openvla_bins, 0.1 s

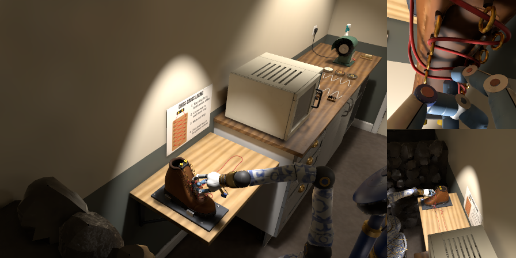R 7 256 1602, -81 17 57, -55 15 -82, 14, tips 0 28 100, 8 4 146, -8 3 147. Base. Camera 2038, 5 -84 -54

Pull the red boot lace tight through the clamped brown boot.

129 128 127 128 128 128 20 128 128 127 128 128 128 128 128 128 128 128 128
